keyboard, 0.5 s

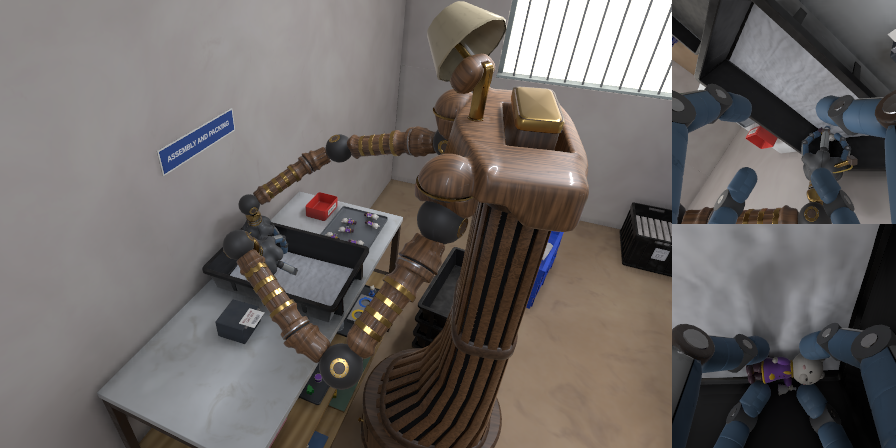R -310 1238 1575, 9 95 29, -38 -23 89, 44, tips 0 -31 178, 33 -1 178, -2 33 178, -32 0 178. L -190 972 1139, 25 76 60, -38 65 -66, 81, tips 0 51 179, 51 0 179, 0 -50 179, -51 0 179. Base. Camera 2067, 0 58 82, 100 0 0

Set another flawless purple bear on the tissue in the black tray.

R> z10 thumb 0 -3 1 index 2 0 1 middle 1 0 0 ring -1 0 0
